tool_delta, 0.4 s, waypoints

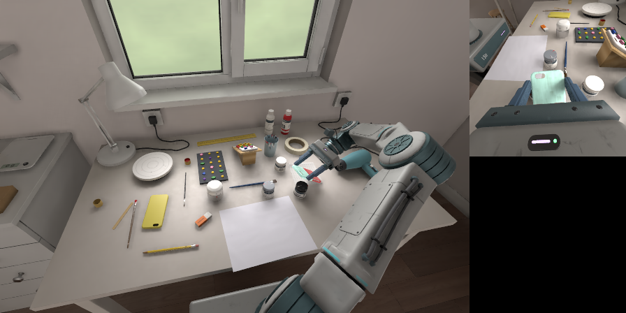R 261 575 554, -77 55 -31, -37 0 93, 69. Base. Head -11 42. Camera 1420, 0 67 74, 100 0 0

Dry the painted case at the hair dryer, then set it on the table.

R500499499494500504496 B500500500
